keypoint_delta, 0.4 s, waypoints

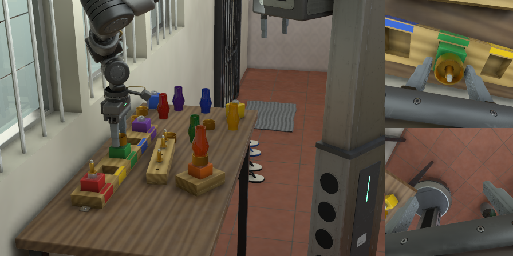R 321 454 2159, 0 100 0, 76 0 65, 110. L -220 624 1494, 0 100 0, -19 0 -98, 55. Base. Camera 1511, 0 37 93, 100 1 0

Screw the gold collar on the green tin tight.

R500500500 L500500500515500516484500483 B500500500
